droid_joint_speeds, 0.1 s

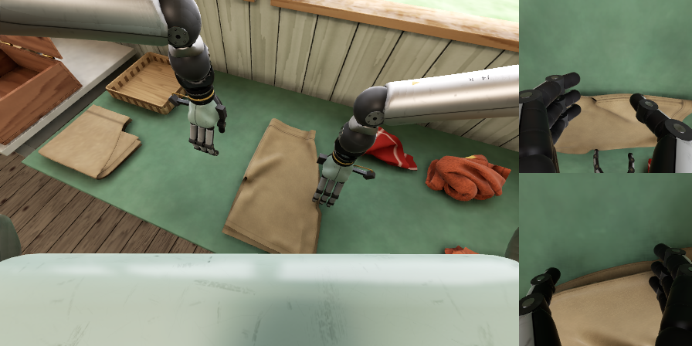R joints 103 44 -124 123 -64 -5 5, 417 -219 32, -1 1 -100, -94 34 1, 116, tips 0 -68 145, 23 66 147, 0 65 147, -23 65 147. L joints 115 29 -114 109 -72 16 -34, 497 130 162, 0 -1 -100, 93 -38 0, 62, tips 0 40 145, 23 -39 147, 0 -39 146, -23 -39 147. Torso joints 710. Base. Head 0 60. Camera 122 0 619, 49 0 -87, 0 -100 0

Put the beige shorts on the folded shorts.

[0.09, 0.05, 0.04, 0.09, -0.08, 0.07, 0.05, 0.22, 0.000, 0.022, 0.001, 0.000, -0.035, 0.001, 0.000, -0.035, 0.001, 0.000, -0.035, 0.001, -0.14, -0.17, 0.03, -0.05, 0.06, -0.10, 0.19, 0.37, 0.000, 0.013, 0.000, 0.000, -0.010, 0.000, 0.000, -0.011, 0.000, 0.000, -0.011, 0.000, 0.000, 0.000, 0.000, 0.00, 0.00, 0.00]
